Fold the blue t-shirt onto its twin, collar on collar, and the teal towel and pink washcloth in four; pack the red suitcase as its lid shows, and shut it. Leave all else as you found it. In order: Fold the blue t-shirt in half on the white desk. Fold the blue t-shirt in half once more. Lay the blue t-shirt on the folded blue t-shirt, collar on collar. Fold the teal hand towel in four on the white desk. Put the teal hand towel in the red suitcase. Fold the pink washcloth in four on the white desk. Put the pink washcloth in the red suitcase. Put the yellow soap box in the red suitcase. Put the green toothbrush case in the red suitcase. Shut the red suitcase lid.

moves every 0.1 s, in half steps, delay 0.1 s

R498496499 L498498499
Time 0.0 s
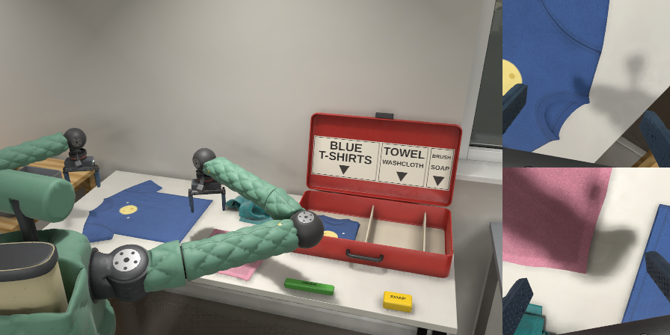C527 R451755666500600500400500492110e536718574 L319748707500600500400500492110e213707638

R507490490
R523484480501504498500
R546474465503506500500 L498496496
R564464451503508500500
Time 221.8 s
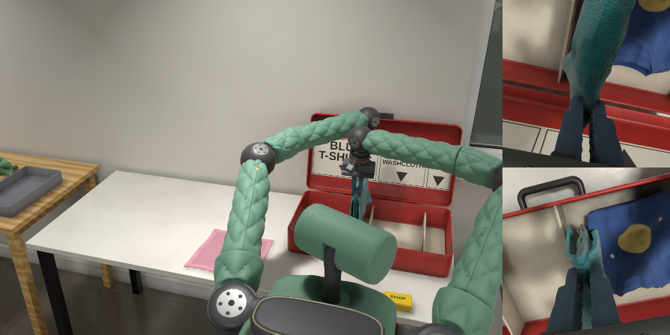C527 R589726639500600500405500531009e674666545 L605726687500600500405500531008e500676614

hold
hold
hold
hold
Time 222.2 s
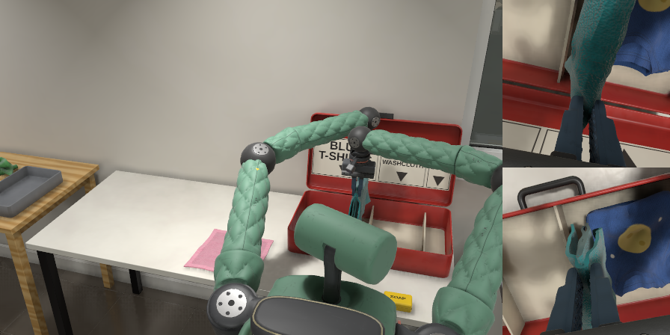C527 R589726639500600500405500531009e674666545 L605726687500600500405500531008e500676614

hold
hold
hold
hold
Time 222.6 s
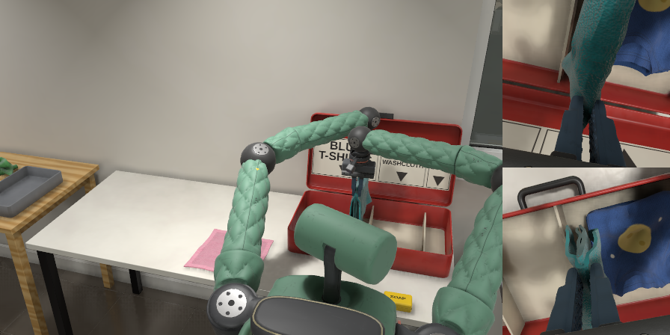C527 R589726639500600500405500531009e674666545 L605726687500600500405500531008e500676614

hold
hold
hold
hold
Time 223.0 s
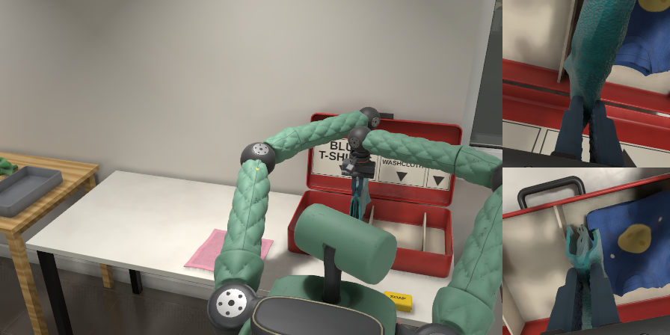C527 R589726639500600500405500531009e674666545 L605726687500600500405500531008e500676614

R502502497 L501502496
R505510494 L505510494
R508518493 L508518493502500501500
R512522494500500503500 L510522493
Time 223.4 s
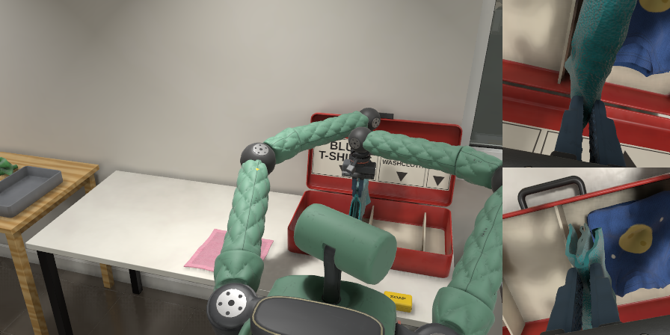C527 R589728639500600500405500531009e675667545 L605728687500600500405500531008e500677615

R515524494 L512524491500500503500
R514526491500502503500 L513524492
R513526490 L514524491500502503500
R512524491500500503500e512524504 L512524491
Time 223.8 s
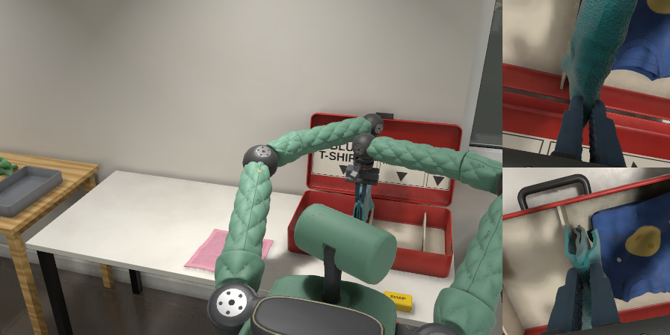C527 R592733638498600501405498532009e679670544 L608733686498600500405498531008e502680615

R513524492e513524502 L513526490502500501500
R514524491500500503500e513524502 L514524491503500502500
R514522491 L517522490502500504500
R517520490502500504500 L517520490e543522500
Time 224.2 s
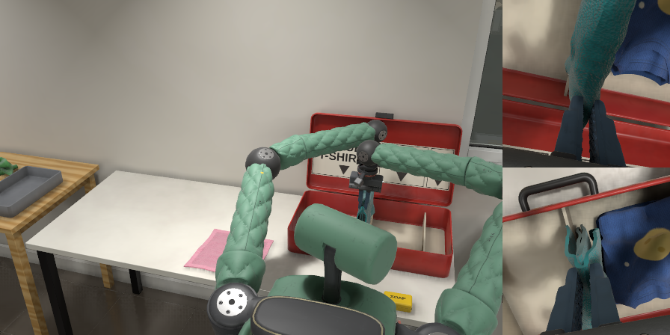C527 R596739636497600501405496531009e683673542 L611739684497600502405496532008e505682616

R520520490 L517520490502500504500
R520518490502500504500 L517516490
R520516490502500504500 L521516488502502504500
R522516491502502504500 L519516492502500504500
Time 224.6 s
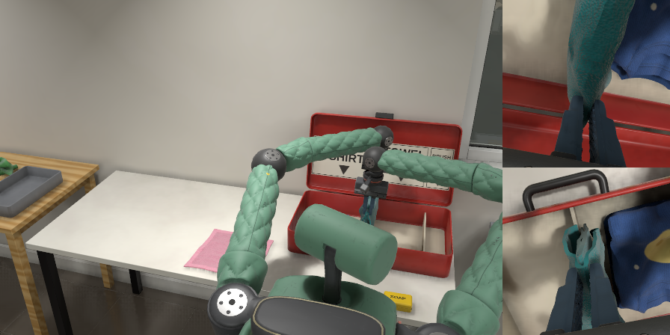C527 R600744635494600502405494531009e688677539 L616744682494600502405494531008e510683615

R520516490502500504500 L522516491501500506500
R522514491501500506500 L523516490501500506500
R523512490 L524514488502500504500
R523510490502500504500e519520492 L523510490502500504500
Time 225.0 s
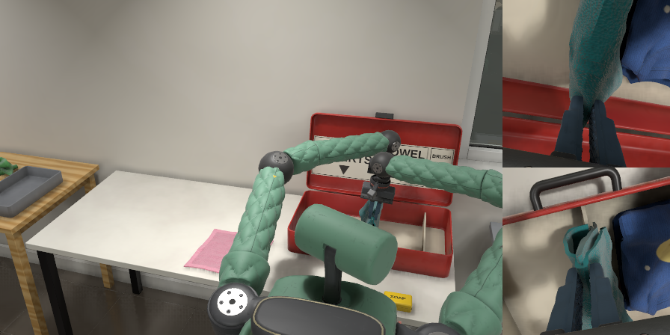C527 R605748633491600503406490531009e693680536 L621748681490600503406490531008e516685614

R523510490502500504500e520522490 L523508490502500504500
R524510488501500506500e520524490 L523508490502500504500
R526512489501500506500 L524512488504500505500
R524510491 L523510490
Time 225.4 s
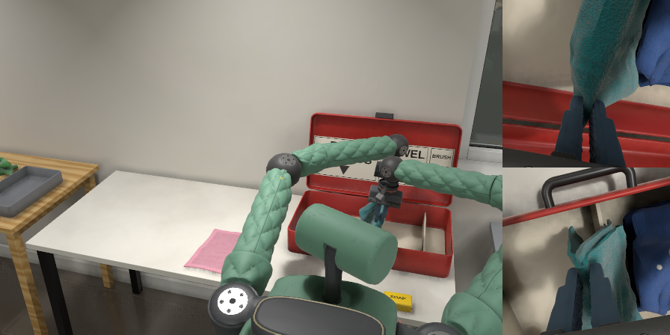C527 R610750631487599504406487531009e698683531 L626750679488599504406487531008e523687613

R523512490502500504500 L523512490502500504500
R523512490502500504500 L523510490501500506500e561528486
R524512491502500504500 L524512488502502507500e562528484
R523510490502500504500 L522510491e554530488
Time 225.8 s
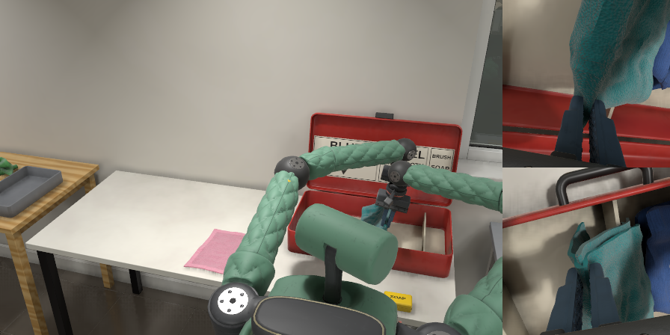C527 R616754629485599505406484531009e703686527 L632753677484599505406484531008e530688611

R513506492 L512508494e540530493
hold
hold
hold
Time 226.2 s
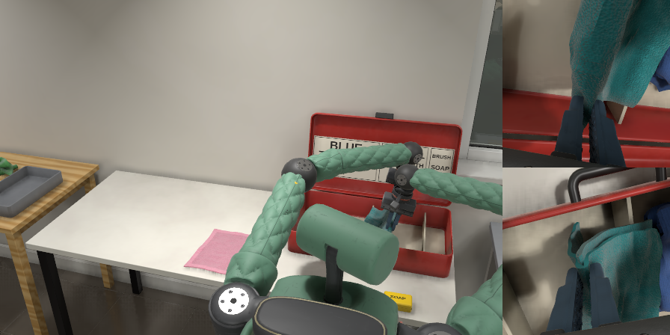C527 R618755628483598506406482531009e704687526 L634755676483598506407482531008e532689610

hold
hold
L500496497
R498496499
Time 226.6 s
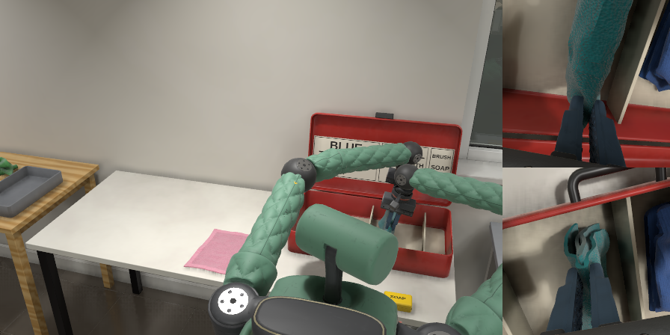C527 R619755628483598506406482531009e704687525 L634755676483598506407482531008e532689610

hold
R498496499
hold
hold
R508504496500500503500 L506504495500500503500
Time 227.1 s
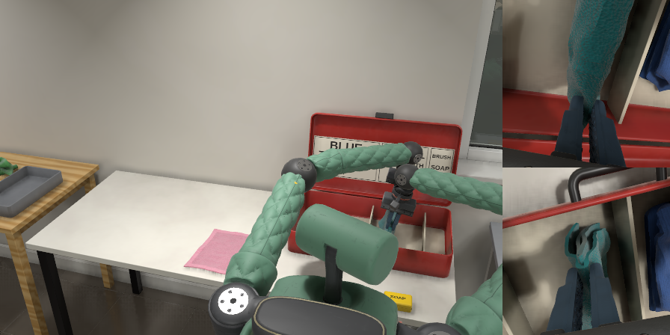C527 R619755628483598506406482531009e705687525 L635755676483598506407482531008e532689610

R516512492501500506500 L516512492501500506500
R523516490 L523518490502500507500
R522516491502500504500 L522516491504500505500
R519516492502502504500e514524491 L517518490502500504500
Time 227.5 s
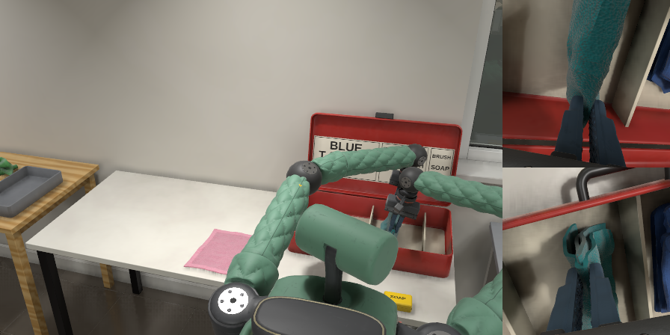C527 R623758627481598506407480530009e708691522 L639758675480598507407479531008e539692608

R517516490501502506500e513520490 L516518492502500504500
R517518490501500506500e513522490 L517518490504500505500
R519520492504500505500e514532491 L517518490504500505500
R519520492504500505500e513532492 L517518490501500506500
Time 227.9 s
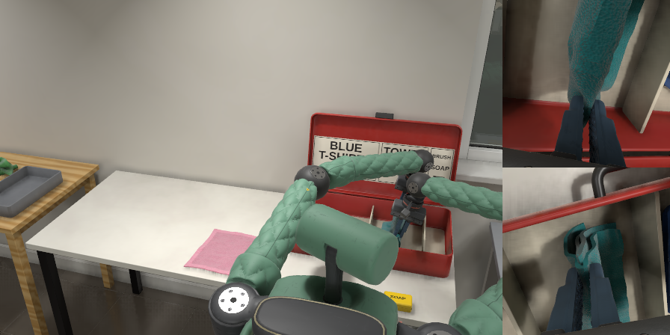C527 R627762626477597507408476531009e712694518 L643763673477597508408476531008e545696606

R516520492501500506500 L516520492501500506500
R515520494501500506500 L513522492502500507500
R512522494502500504500 L512522494504500505500
R509524494504500505500 L510524493504500505500
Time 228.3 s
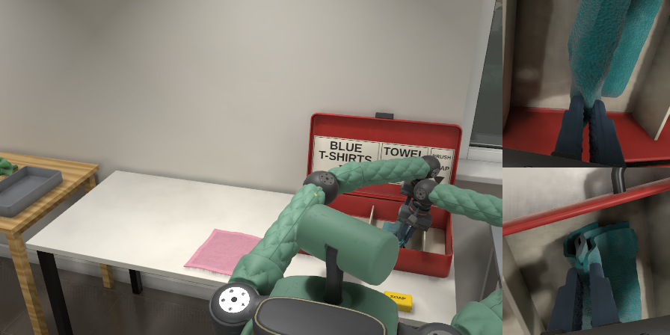C527 R631767624473596509409472530009e715699514 L647767672473596509409472531008e552700603

R509524494502500507500 L509524494504500505500
R512524494502500507500 L509526492502500507500
R512524494502500507500 L508524493502500507500
R511526496 L509526492502500507500
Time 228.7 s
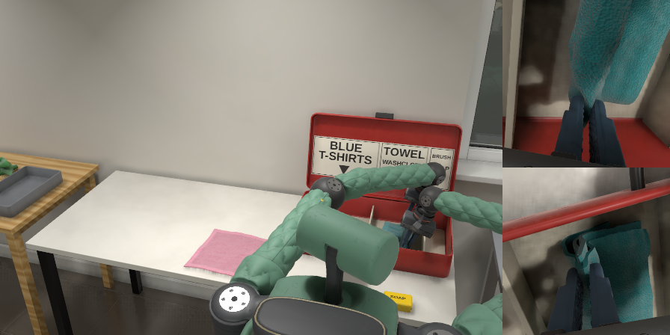C527 R634773623469595510410468530009e717704511 L649773671469595510410468530008e557705601

R509524494502500504500 L508526493e559552472
R509526494501500506500e506524499 L506526495502500504500e557552468
R508526496501500506500 L506522495504500505500
R505520496502500504500 L503520492
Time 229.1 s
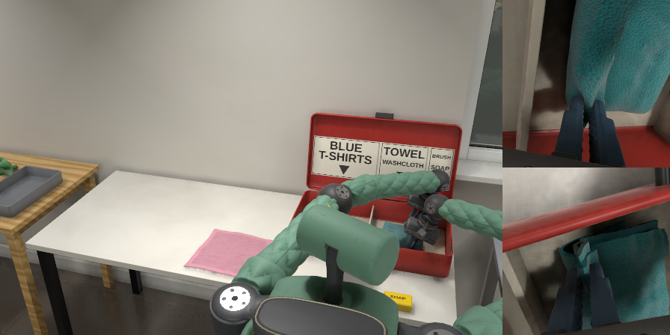C527 R636779623466593511411464530009e719707509 L652779670466593511411464529008e563709598

R502514497 L499516494500500503500
R500504497
hold
L496498499
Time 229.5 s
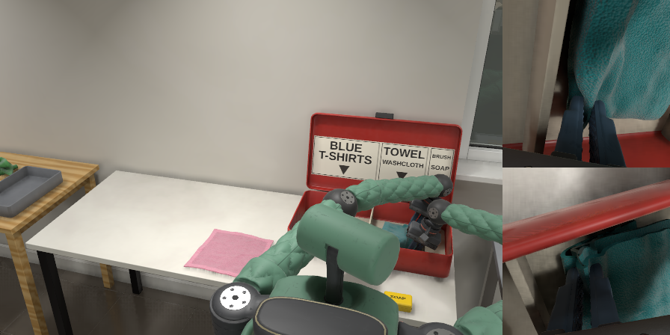C527 R637782622465593512412463529009e720708508 L653782670464593512412462529008e564712597

R498500499
hold
hold
hold
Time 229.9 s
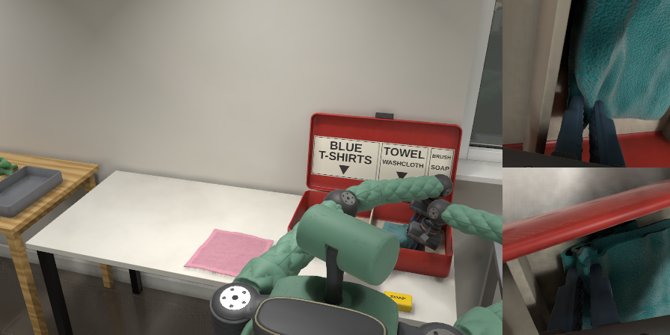C527 R637782622465593512412463529009e720709508 L653782670464593512412462529008e565712597

R494490498 L491488498501500498500
R490482500498500496500 L490480500501500496500
R487470500498500493500 L486468502499500492500
R483460502496500492500 L484462501497500490500
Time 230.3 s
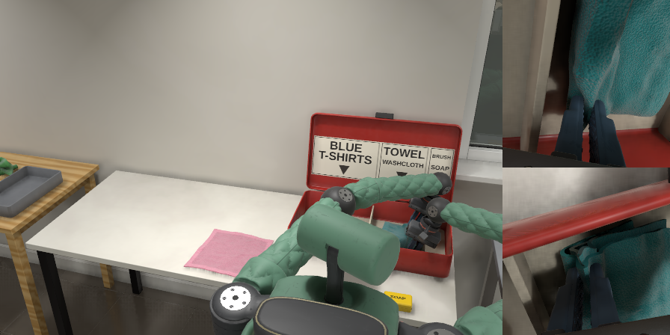C527 R636779623467594511411465530009e719707510 L652779670467594511411465529008e561709599

R483454502496500492500 L483454502497500490500
R483454502497500490500e482472524 L483454502497500490500
R486458502497500490500 L483458502497500490500e495494504
R484456505497500490500 L483456502497500490500
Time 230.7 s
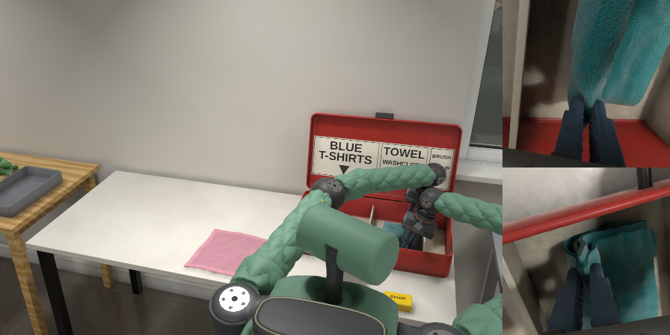C527 R633771623473596509409471530009e716700513 L649771671473596510409472530008e553702603

R479458504497500490500 L479456504497500490500
R476462505497500490500 L475462504497500490500
R472464507496500489500 L472464507497500490500
R471464508496500489500 L471464508496500489500
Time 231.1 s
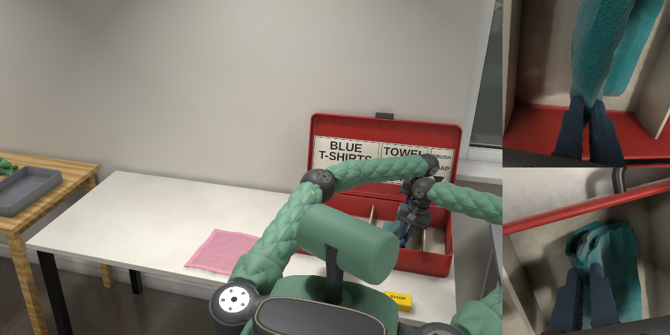C527 R629763625479598507407478531009e712694518 L645763673479597508407478531008e545696606

R470466507497500490500 L467466508496500489500
R467468508497500490500 L467466508497500490500e477498510
R467468508497500490500 L467468508497500490500e478496509
R467468508497500490500 L467468508497500490500
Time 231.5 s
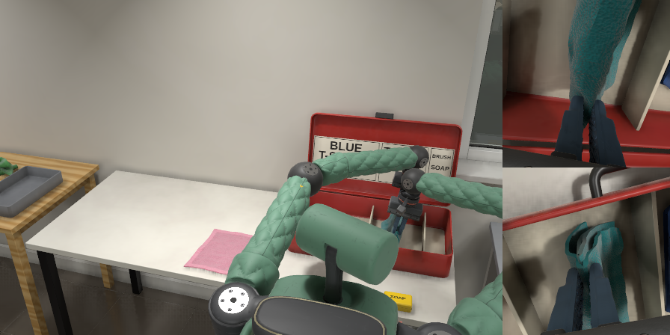C527 R623757627486599505406485531008e706688524 L639757675485599506406484531008e535691609

R466474509497500490500e463476540 L463474510496500489500
R462480511497500490500 L462480511497500490500
R459486512497500490500 L459488512497500490500
R459496512497500490500 L459492512497500490500
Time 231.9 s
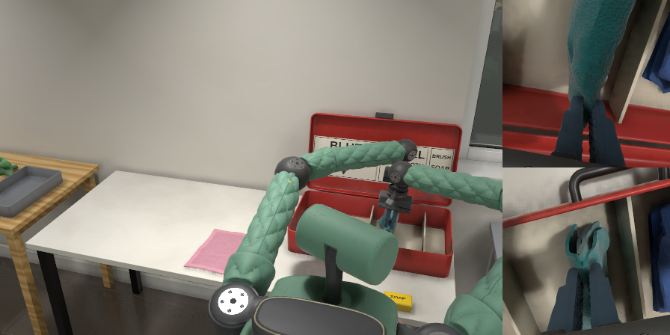C527 R616753629492600503406491532008e699683530 L632753677492600504405491531008e524688613

R459500512497500490500 L457498510496500489500
R459502512497500490500 L457502510496500492500
R463506510 L462508511498500493500e476520512
R467512508 L470512507
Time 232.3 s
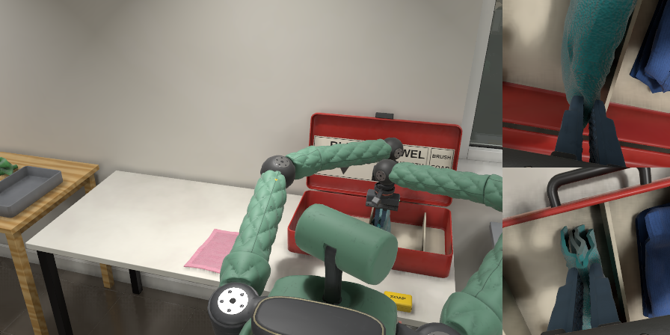C527 R608754632497600501405497532008e692681537 L623754680497600501405497532008e514689616

R482516504500500503500 L482514504500500500500
R493516500501500506500e499522512 L494516498501500506500
R502510497
L501500496
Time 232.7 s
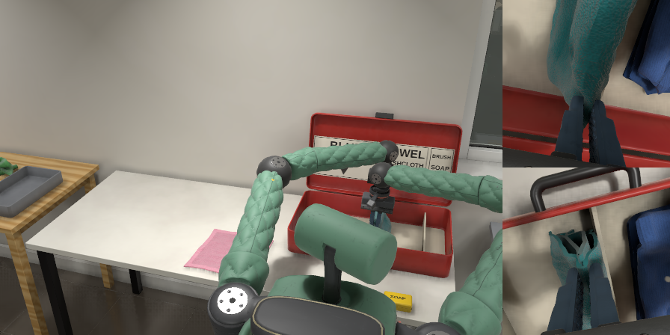C527 R606758633495600501405495532008e692683538 L622758680495600502405495532008e513690616

hold
hold
hold
hold
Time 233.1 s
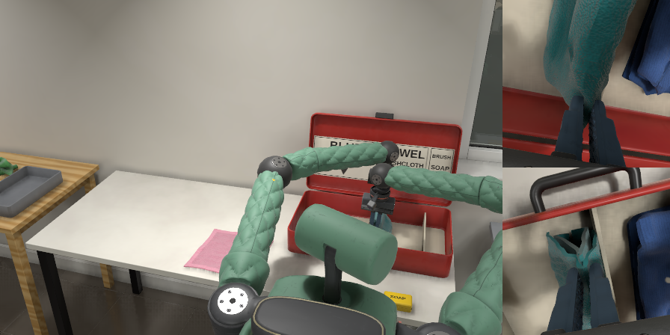C527 R605758633495600501405495532008e692683539 L621758680495600502405495531008e513690616

hold
R498496499
hold
hold
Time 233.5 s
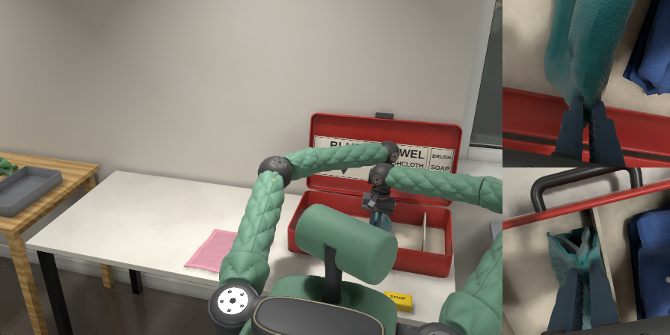C527 R606758633495600501405495532008e692683538 L621758680495600502405495532008e513690616

hold
hold
R502498497502500501500 L502498497502500501500
R506500495502500504500 L508500496
R513502492502500507500 L515502494504500505500
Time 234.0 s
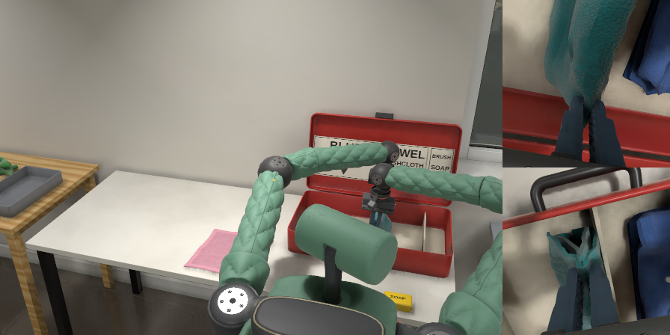C527 R606758633494600502405494532008e693683537 L622758680494600502405494532008e515690616

R518502493502500507500 L516502492504500508500
R520502493502500507500 L520502490503500510500
R519502492504500508500 L519504492503500510500
R519504492503500510500 L519504492503500510500
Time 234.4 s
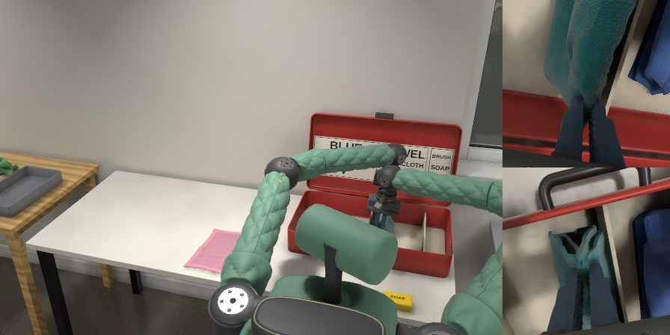C527 R610759631489599504406488531008e698687533 L626759679489599504406488531008e522691614

R519504492503500510500 L519504492504500508500
R519504492503500510500e521524486 L519504492504500508500
R518504493504500508500 L517504490503500510500
R519504492504500508500 L517504490503500510500
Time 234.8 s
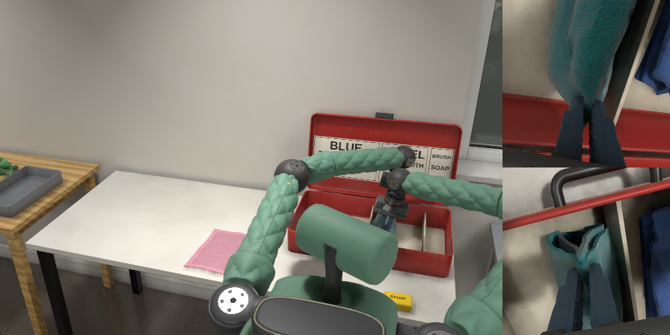C527 R615761630482598506407481531008e703690528 L631760678483598506407482531008e530692612

R519506492503500510500 L519508492503500510500e566528479
R519506492503500510500 L518508493504500511500
R518508493503500510500 L517506490504500511500
R516508492504500511500 L516506492503500510500
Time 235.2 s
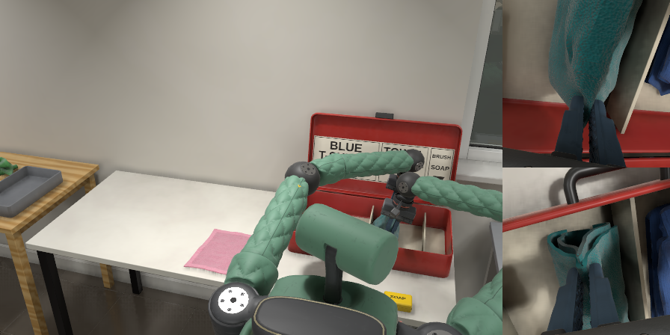C527 R619762628476597508408475530008e708694523 L635762676476597508408475531008e538693609

R516508492503500510500 L516508492504500508500
R516508492503500510500 L516508492504500508500
R518508493504500508500 L516508492504500511500
R518508493504500508500 L516508492504500511500
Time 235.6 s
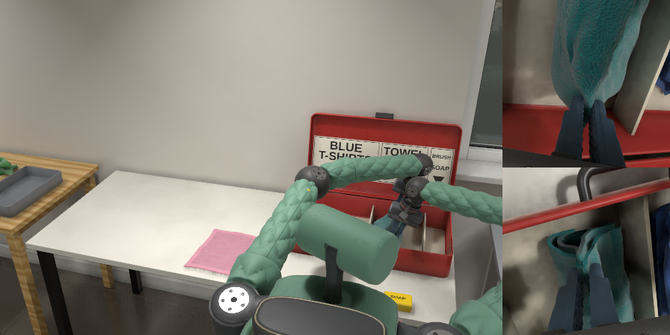C527 R623765627470595510410468530008e713699518 L639765675470595510410469530008e546696606

R516508492503500510500 L517510490503500510500
R516510492503500510500 L514510491504500508500
R516510492502500507500e510524490 L514510491502500507500
R518510493502500507500e510518487 L514510491502500507500
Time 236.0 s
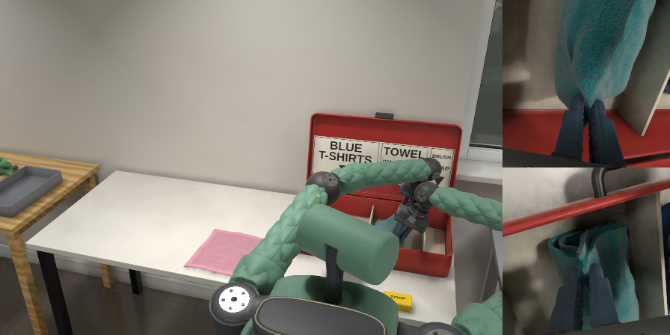C527 R627767626464593512412462529008e716703514 L643767673464593512412462529008e554700602

R516510492502500507500e509524492 L513512492502500507500
R516512492502500507500 L513514492502500507500
R516512492 L513512492504500505500
R516514492501500506500 L513512490504500505500
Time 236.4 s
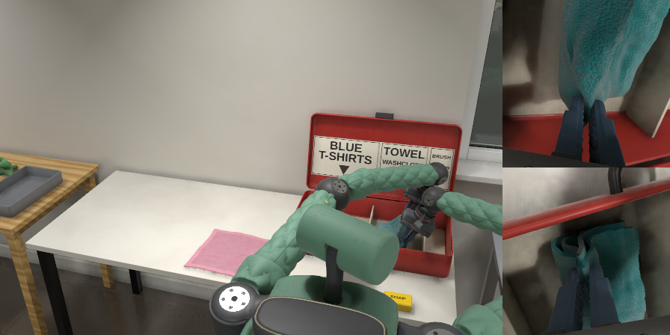C527 R631770624460591513414458528008e719706510 L647770672460591513414458529008e560704599

R515512494502500507500 L513512490502500507500
R518512493 L513514490
R518512493 L513514490502502504500
R516512492502500501500 L512512491
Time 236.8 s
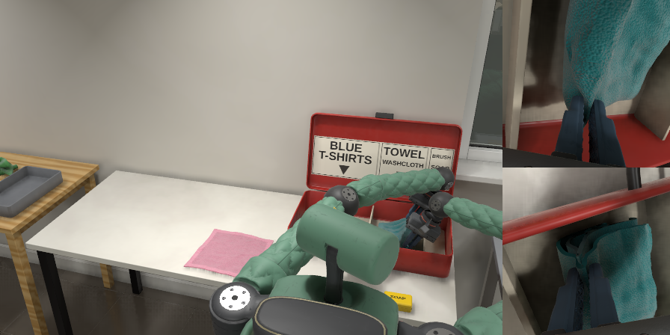C527 R635774623457589514415455528008e721710506 L651774671457589514415455528008e567709595

R515512494 L511512488
R515510494 L508510489
R509506494 L504506491
R502502497
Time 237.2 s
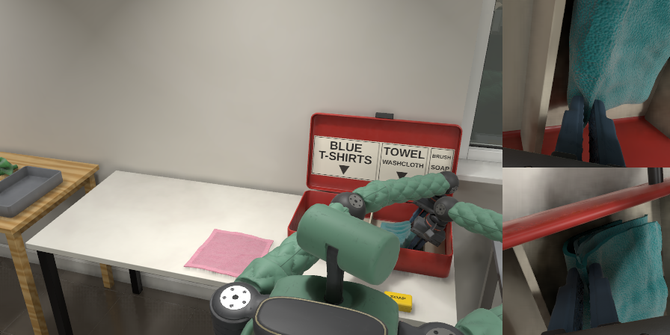C527 R638777622457589515415454528008e722711504 L654777669457589515416454528008e571713592

hold
hold
R498496499 L492498494
hold
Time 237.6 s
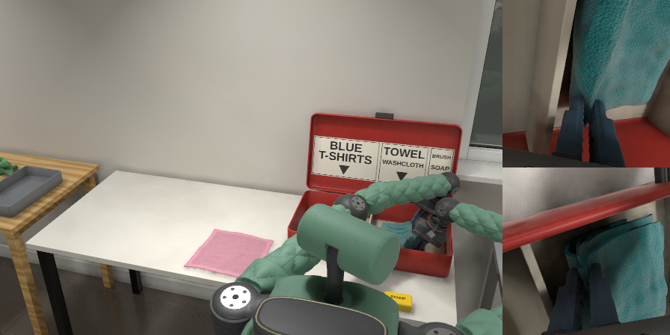C527 R639777622457589515415455528008e722712504 L655777669457589515416454528008e572714591

hold
hold
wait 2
R496496499
hold
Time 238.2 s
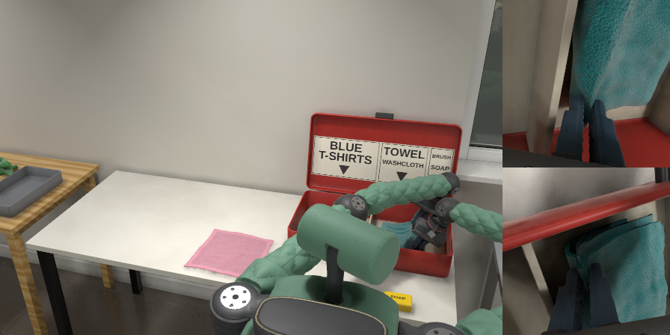C527 R639777622457589515415454528008e722712504 L655777669457589515416454528008e572714591

R496496499
hold
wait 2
R493486500498500499500 L488488499500500497500
R489476502498500496500e488488523 L483476500498498496500
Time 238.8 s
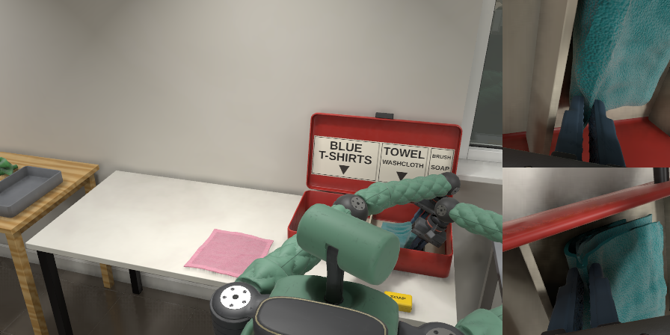C527 R638776622457589514415455528008e722711504 L655777669457589515416455529008e571713592

R482462504497500490500e484476528 L476462502496498492500
R476452505497500488500e480470533 L476454502497500488500e482480511
R475448504495500486500e478472536 L472448507495500486500
R476448505494500488500e478466533 L474446505495500486500
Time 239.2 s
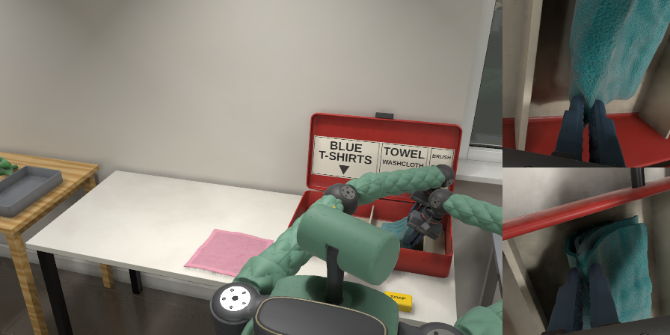C527 R634768623464593512412462529008e719704509 L651768671464592512412462529008e562703597

R478448506494500488500e476468535 L475448504495500486500
R476450505497500488500e474468535 L475450504497500488500
R474450505497500488500 L472448507497498488500
R471452506495500486500 L471450506494498488500
